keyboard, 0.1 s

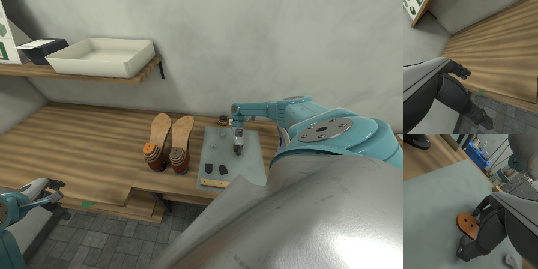R 196 630 437, 0 100 0, -9 0 -100, 33, tips 16 14 109, 16 80 109, 6 44 74. L -426 442 117, 0 100 0, 67 0 -74, 96, tips 15 12 123, 21 -106 124, 4 -106 125. Base. Head -42 49. Camera 629, 0 76 65, 100 0 0

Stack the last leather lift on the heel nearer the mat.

R> f1 x7
